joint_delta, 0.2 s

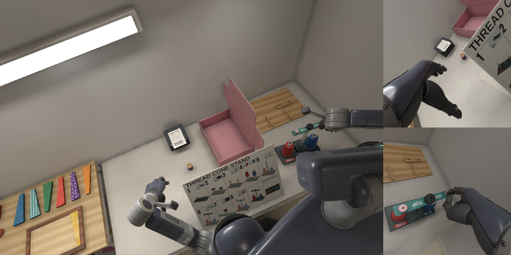R joints 85 100 -94 135 66 -91 111, 318 -337 246, -7 11 -99, 50 -86 -13, 0, tips 33 78 94, 29 112 120, 5 40 64, -10 37 59, -22 37 55. L joints 50 29 -5 107 42 -115 -46, 400 381 218, 0 0 -100, -90 43 0, 96, tips 15 12 123, 21 -106 124, 4 -106 125, -13 -107 122, -28 -104 102. Torso joints 647. Base. Camera 16 249 1151, 56 -10 -82, -41 -89 -18

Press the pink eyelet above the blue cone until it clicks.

R499491481501487506504500t500500500i499496502m500500500r500500500l500500500 L499501499500499500502500 B500500500
